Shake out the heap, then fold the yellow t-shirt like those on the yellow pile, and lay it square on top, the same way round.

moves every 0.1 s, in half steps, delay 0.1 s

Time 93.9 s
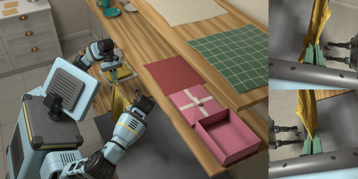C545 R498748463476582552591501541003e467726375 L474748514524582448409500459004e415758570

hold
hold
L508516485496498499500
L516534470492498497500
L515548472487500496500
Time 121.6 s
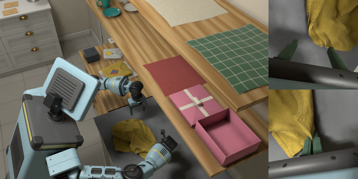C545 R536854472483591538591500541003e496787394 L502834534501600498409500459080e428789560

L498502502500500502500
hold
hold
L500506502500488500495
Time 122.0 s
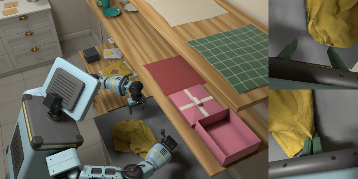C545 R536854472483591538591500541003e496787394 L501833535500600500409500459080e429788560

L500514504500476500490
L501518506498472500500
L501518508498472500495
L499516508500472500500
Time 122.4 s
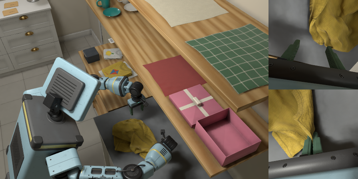C545 R536854472483591538591500541003e496787394 L501836535500600500415500447070e428790560

L499516506500472500495
L501516506500472500500
L501516506500472500495
L501516506500472500500
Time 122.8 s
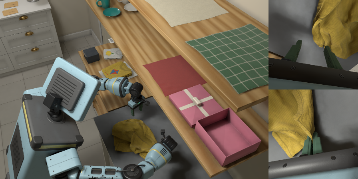C545 R536854472483591538591500541003e496787394 L501839537500600500428500430060e428792560

L499516506500472500495
L499516508500472500500
L499518508500472502495
L501518506500472502500
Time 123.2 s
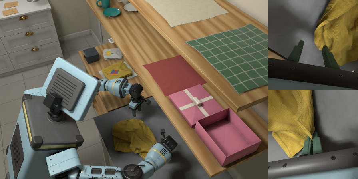C545 R536854472483591538591500541003e496787394 L501842538500600500443500418050e427795561

L500518504500474500500
L500522504500476500500e496506502
L500530502500480500495
L500534500500482500500
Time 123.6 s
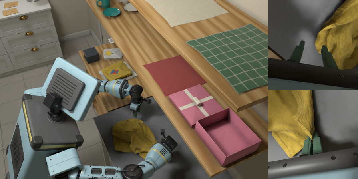C545 R536854472483591538591500541003e496787394 L501846539500600500460500408045e427797561

L500534500500484500500
L500520500500490500500
L500506500500496500500
L500500500
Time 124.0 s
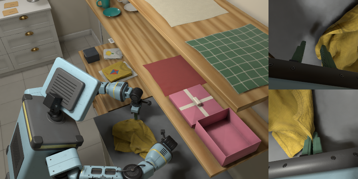C545 R536854472483591538591500541003e496787394 L501853540500600500472500404040e426800561

hold
hold
L500504498
L500506496
L498508496
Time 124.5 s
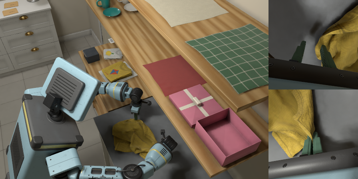C545 R536854472483591538591500541003e496787394 L501853540500600500473500404040e426800560

L498508496
L500508498
L500508498
L500508498
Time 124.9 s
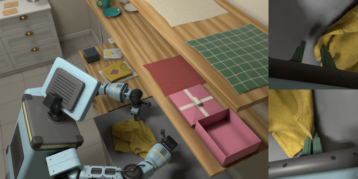C545 R536854472483591538591500541003e496787394 L500855539500600500473500404040e426801560

L500510498
L500510500
L500510500
L500510500
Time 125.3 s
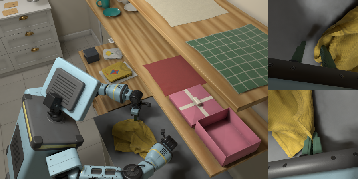C545 R536854472483591538591500541003e496787394 L500857539500600500473500404040e426802560

L500512500
L500512500
L500500500
hold
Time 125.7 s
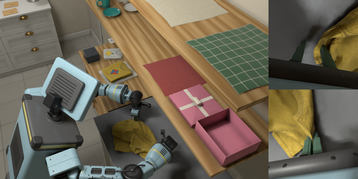C545 R536853472483591539591500541003e496787394 L500858538500600499473499404040e426803560

hold
hold
hold
hold
L500502502500500500490
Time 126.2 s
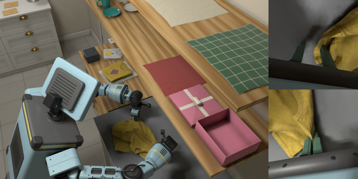C545 R536854472483591538591500541003e496787394 L500858538500600500473500404040e426803560

hold
hold
hold
L500502500500500500490
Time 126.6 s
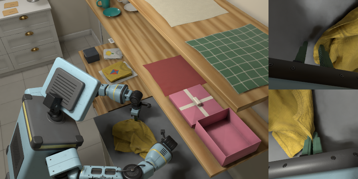C545 R536854472483591538591500541003e496787394 L500858539500600499473499404030e426803560

hold
L502502500500500500480
hold
hold
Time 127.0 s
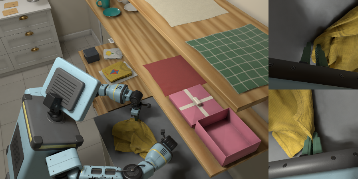C545 R536854472483591538591500541003e496787394 L500859538500600499473499404006e426803560

L500504500
hold
L500504500
L500506500
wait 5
L501486506497512494500
L499470510495524489500
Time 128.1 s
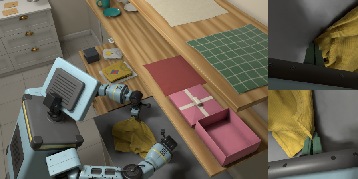C545 R536854472483591539591500541003e496787394 L500858538500600499472499404001e426803560

L500460514494528487500
L497460512494528487500
L499458510493530489500
L499458512493530489500
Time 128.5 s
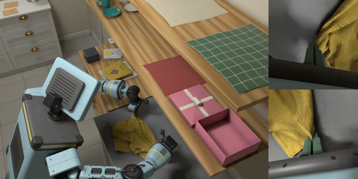C545 R536854472483591539591500541003e496787394 L500851541508600495455499411001e422801566

L499458512494528487500
L499460510495526489500
L499474506497516492500
L500492502498506498500
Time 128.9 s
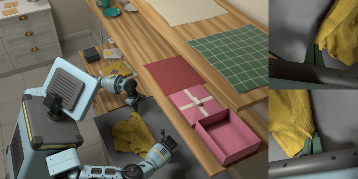C545 R536854472483591539591500541003e496787394 L500842544516598487436500423001e418799571

hold
L500502500500500500500
hold
hold
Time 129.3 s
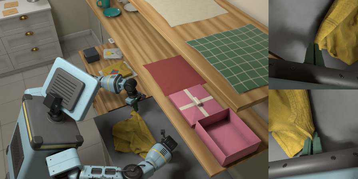C545 R536854472483591538591500541003e496787394 L500841544516598487435500424001e418798571

hold
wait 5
R489476495 L487492494498512498500
R479452493502500502500 L472484487494524497500
R474440489504500501500 L464480486493530495500e473498526
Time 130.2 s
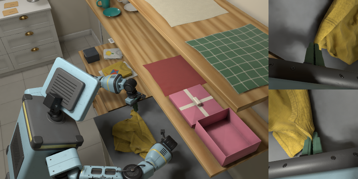C545 R536853472483591538591500541003e496786393 L500841543516598486435500424001e417799572

R474444489 L466482486493530495500e475498523
R476444489502500502500 L468482486491530495500e476500521
R477444491504498501500 L468482484491530495500
R475444491504498501500 L466482484493530495500
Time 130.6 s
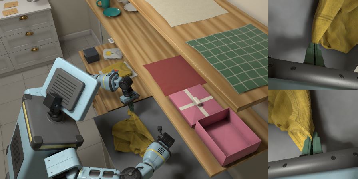C545 R530840470482590541591500541003e495780386 L492837540516596477418499442001e411799577

R472442489502500502500 L466480484493528495500
R464436486502500504500e487478463 L464464486494516497500
R456428483504500503500e485480460 L464446488496506499500
R453424482504500501500 L464434488
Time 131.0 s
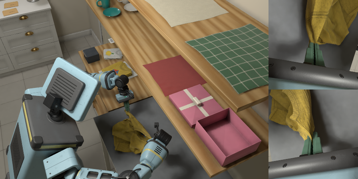C545 R524827468481588543591500541003e493774379 L485832536514594469409500458001e407799580

R451424480504498501500 L462434487496500500500
R449428480504498503500 L462436489
R449426482504500503500e482480466 L464436488496500499500
R451424482504500501500e482484468 L464434486
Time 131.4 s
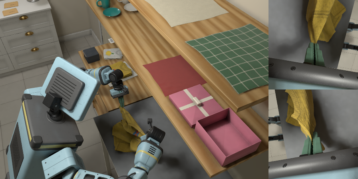C545 R513811463479586546591500541003e489768370 L477818534515593467409500458001e403793583

R454424484504498501500 L464434488
R469418490504498501500 L477424491498502500500
R483420494 L488422497498502500500
R492416499502500502500 L496416500498500500500
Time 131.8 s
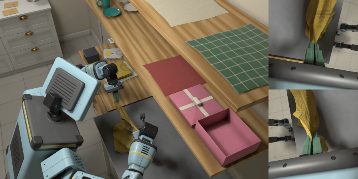C545 R504794460479585548591499542003e486763364 L470802531516593466409500459001e402787585

R492416499502500502500e496472513 L496416499498500500500e509448491
R492416499502500502500e498474516 L494416499e499434494
R492416499502500502500e496470517 L494416499498500498500e497432494
R492414499e494466519 L494416499e495430491
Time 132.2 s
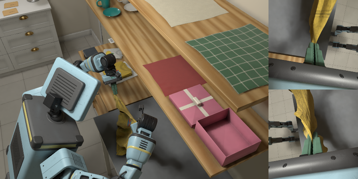C545 R503776460478584550591500541003e484756367 L469784531516592464409500459001e404776583

R492416499502500502500 L494418499e496434486
R492416499 L494416499e494430483
R492416499502500502500 L494416501498500498500e496434480
R492416499 L494414501e493430477
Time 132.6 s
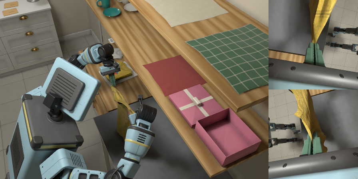C545 R501757459477583551591500541003e483749371 L468766531516592463409500458001e403761580

R492424499502498500500 L494424499e495440474
R496452499 L496452499e498464482
R498482500502500500500 Le501488494
hold
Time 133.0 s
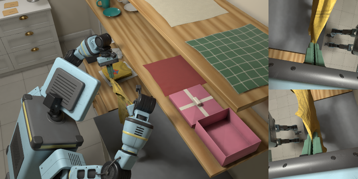C545 R499742459476582552591500542003e481742377 L467751531517591463409500458001e402749576

R502502500 L502502502
hold
hold
hold
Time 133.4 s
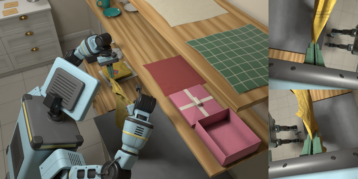C545 R499742459476582552591500542003e481742376 L467751531517591463409500458001e402749576

hold
R528548513 L528548511
R549588522 L549588522
R541572519 L543572519
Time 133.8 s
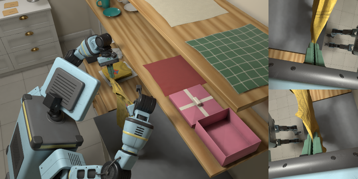C545 R500742459477582552591499542003e482743376 L467751531518591463409500458001e403751576

R511516505 L513516504
R470450486e492484499 L470450488e489470493
R449412476e482468500 L447412478e482450488
R462434483 L460434483
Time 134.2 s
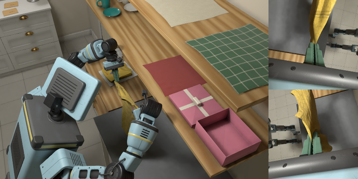C545 R504750461476582552591500542003e483745376 L472759533517591462409500458001e404754577

R492486497 L491486495
R530548514 L530548512
R551586522 L551586522
R538566515 L538568517
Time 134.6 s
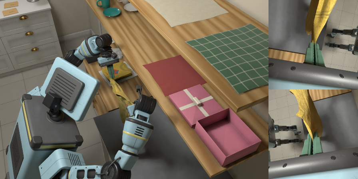C545 R500743460477582552591499541003e482743376 L468752531518591463409500458001e403751576

R508514503e506512501 L509516505
R470450488e492486501 L470450488e489470493
R449414478e480464500 L449414478e484450486
R462434483 L462434483e487464490
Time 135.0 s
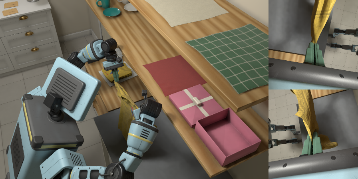C545 R504750461476582552591500541003e483746376 L472759533517591462409500458001e404754577

R487476494 L485478494
R504500501 L502500502
hold
hold
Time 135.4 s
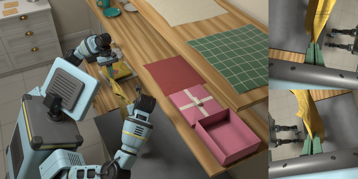C545 R500742459477582552591500541003e481742376 L467751531517591463409500458001e402749576

hold
R498498498
L500500500
hold
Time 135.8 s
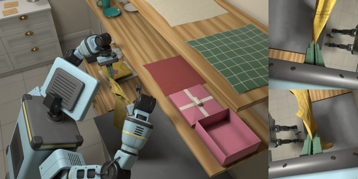C545 R499742459477582552591500541003e481742376 L467751531517591463409500458001e402749576

hold
hold
hold
R500500500
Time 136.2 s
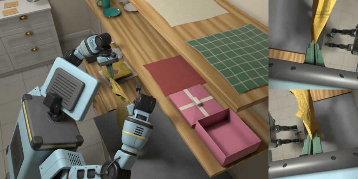C545 R499742459477582552591500541003e481742376 L467750531517591463409500458001e402749576

hold
hold
hold
hold
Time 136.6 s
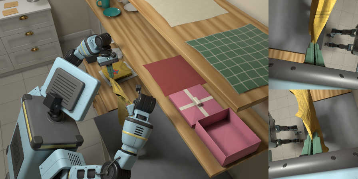C545 R499742459477582552591500541003e481742376 L467750531517591463409500458001e402749576

hold
hold
hold
hold
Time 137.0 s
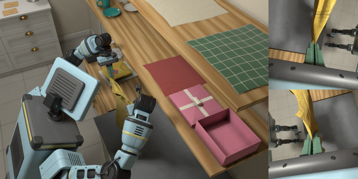C545 R499742459477582552591500541003e481742376 L467750531517591463409500458001e402749576

hold
hold
hold
hold
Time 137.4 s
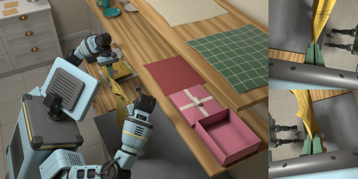C545 R499742459477582552591500541003e481742376 L467750531517591463409500458001e402749576

hold
hold
hold
hold
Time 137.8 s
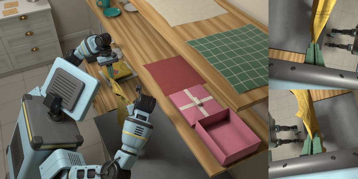C545 R499742459477582552591500541003e481742376 L467750531517591463409500458001e402749576

hold
hold
hold
hold
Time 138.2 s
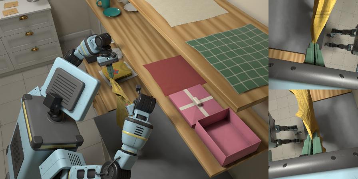C545 R499742459477582552591500541003e481742376 L467750531517591463409500458001e402749576

hold
hold
hold
hold
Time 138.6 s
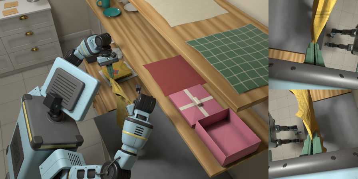C545 R499742459477582552591500541003e481742376 L467750531517591463409500458001e402749576

hold
hold
hold
hold
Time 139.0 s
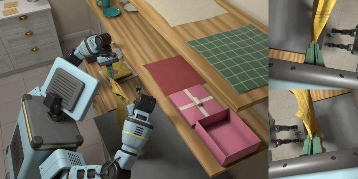C545 R499742459477582552591500541003e481742376 L467750531517591463409500458001e402749576

hold
hold
hold
B500504500
B500511499
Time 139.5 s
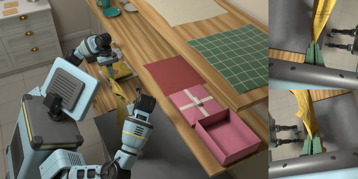C545 R499742459477582552591500541003e481742376 L467750531517591463409500458001e402749576

B500519498
B500526497
L497500506 B500529497
B500529496
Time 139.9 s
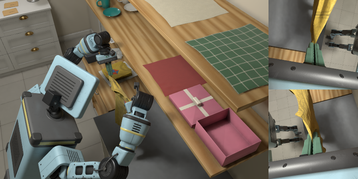C545 R496742465477582552591500541003e477742382 L464750536517591463409500459001e400749582

B500524497
B500517498
B500508499
hold
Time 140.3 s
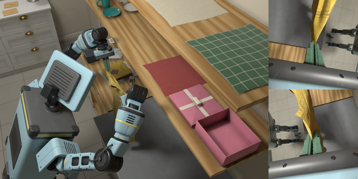C545 R492742473477582552592500540003e472742391 L460751546517591462409500459001e396749591

hold
hold
hold
hold
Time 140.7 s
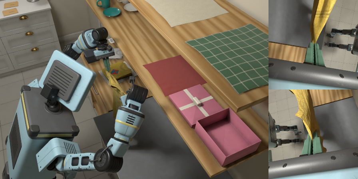C545 R492742473477582553592500540003e472742391 L460750546517591462409500460001e397749592

hold
hold
hold
hold
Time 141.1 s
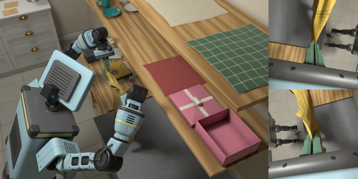C545 R492742474477582552592500540003e472742391 L460750546517591462409500460001e396749592

hold
hold
Re506508503
Re513518506
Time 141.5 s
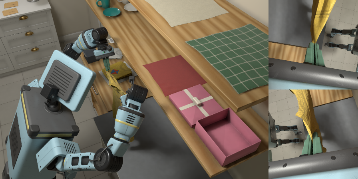C545 R492742474477582552592500540003e472742391 L460750546517591462409500460001e396749592

Re518522512
Re515522510
Re516522512
R502506502503500494500 L502506502503500494500
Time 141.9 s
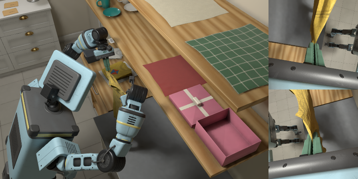C545 R492742474477582552592500540003e475746393 L460751546517591462409500460001e396749592

R508518503508500481500 L506518503508500481500
R511526505512500470500e488510453 L509526507512500470500
R513528506514498468500e486510451 L511528507514500466500
R513526506516498468500e490520455 L511528507514498468500
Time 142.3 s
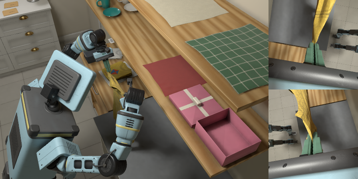C545 R493744474485582556591490540003e475749389 L461753547525591466409510460001e393752595

R515526506514500468500 L511528509512498468500
R515526506514500468500 L513528508512500468500
R513526506514500468500 L511528509514500468500
R513526506514500468500 L511526507514498468500
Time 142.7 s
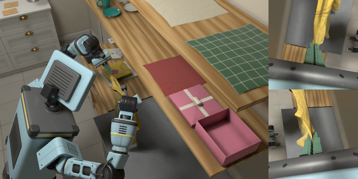C545 R496751476506575565584461538003e473753380 L464760548549584477416539462001e387757601

R513524506514500468500 L511526507514498468500
R513524506514500468500 L509526507514500468500e466522520
R513524504514498468500e492534469 L509526509512500468500
R517522508514498468500e492534471 L515520510512498468500
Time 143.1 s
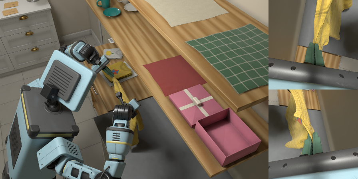C545 R499757478523565573572438532003e471759372 L466766550568572486428562468001e380763606

R528518511514500468500e496530480 L528518513514498468500
R534514514516502466500 L534516516516500466500
R536512516516500466500 L536514518516500466500
R536512516516500466500 L536512518514500466500
